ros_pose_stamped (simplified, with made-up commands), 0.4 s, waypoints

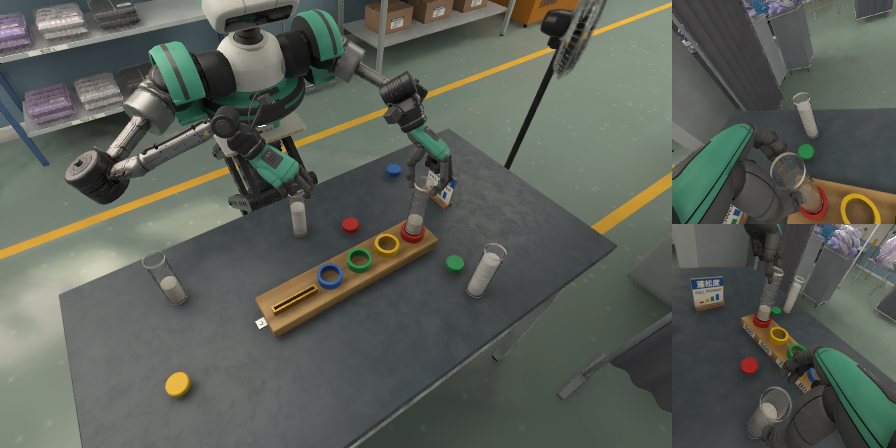R 407 -70 175, -12 25 -96, 90 43 0, 61, tips 15 9 124, 24 85 125, 6 85 125, -10 40 66, -21 39 59. L 599 170 206, 17 -22 -96, -82 -58 -1, 36, tips 16 -20 124, 24 -72 126, 6 -70 125, -10 -43 56, -22 -42 51. Base. Camera 1017 -330 786, -56 35 -75, 53 85 0
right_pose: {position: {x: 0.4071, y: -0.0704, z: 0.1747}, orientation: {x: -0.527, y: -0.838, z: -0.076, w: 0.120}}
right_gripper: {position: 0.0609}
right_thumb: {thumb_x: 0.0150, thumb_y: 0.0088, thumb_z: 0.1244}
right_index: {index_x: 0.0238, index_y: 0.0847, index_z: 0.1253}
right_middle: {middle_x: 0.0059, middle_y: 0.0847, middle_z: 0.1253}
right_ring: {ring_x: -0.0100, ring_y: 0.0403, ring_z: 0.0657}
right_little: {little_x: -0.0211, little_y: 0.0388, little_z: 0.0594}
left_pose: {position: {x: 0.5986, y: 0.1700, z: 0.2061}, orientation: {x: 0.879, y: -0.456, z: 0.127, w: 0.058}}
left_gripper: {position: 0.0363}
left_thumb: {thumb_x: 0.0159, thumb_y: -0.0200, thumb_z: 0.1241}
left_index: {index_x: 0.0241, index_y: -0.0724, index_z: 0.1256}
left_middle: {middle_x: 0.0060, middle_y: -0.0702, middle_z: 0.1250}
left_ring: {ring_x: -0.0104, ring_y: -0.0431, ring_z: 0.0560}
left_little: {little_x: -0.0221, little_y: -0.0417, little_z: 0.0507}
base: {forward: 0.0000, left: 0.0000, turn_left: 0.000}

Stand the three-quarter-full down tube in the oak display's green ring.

right_pose: {position: {x: 0.4072, y: -0.0704, z: 0.1647}, orientation: {x: -0.526, y: -0.838, z: -0.076, w: 0.120}}
right_gripper: {position: 0.0614}
right_thumb: {thumb_x: 0.0152, thumb_y: 0.0083, thumb_z: 0.1244}
right_index: {index_x: 0.0237, index_y: 0.0849, index_z: 0.1253}
right_middle: {middle_x: 0.0060, middle_y: 0.0849, middle_z: 0.1254}
right_ring: {ring_x: -0.0100, ring_y: 0.0403, ring_z: 0.0654}
right_little: {little_x: -0.0216, little_y: 0.0385, little_z: 0.0600}
left_pose: {position: {x: 0.5981, y: 0.1700, z: 0.1969}, orientation: {x: 0.879, y: -0.456, z: 0.127, w: 0.059}}
left_gripper: {position: 0.0214}
left_thumb: {thumb_x: 0.0176, thumb_y: -0.0361, thumb_z: 0.1210}
left_index: {index_x: 0.0227, index_y: -0.0632, index_z: 0.1236}
left_middle: {middle_x: 0.0060, middle_y: -0.0639, middle_z: 0.1231}
left_ring: {ring_x: -0.0108, ring_y: -0.0426, ring_z: 0.0556}
left_little: {little_x: -0.0217, little_y: -0.0417, little_z: 0.0506}
base: {forward: -0.0002, left: 0.0005, turn_left: 0.000}
